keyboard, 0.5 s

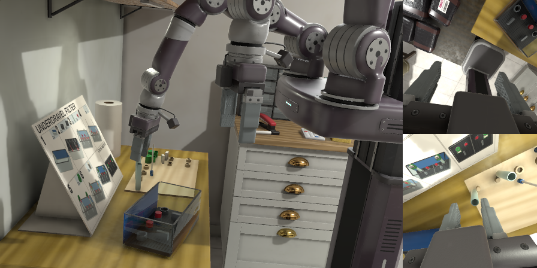R -148 395 1103, -16 99 4, 29 0 96, 37. L 83 186 710, 1 100 1, -27 0 96, 94. Base. Camera 519, 3 28 96, 100 -9 0

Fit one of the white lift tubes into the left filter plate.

R> a2 f4 w7
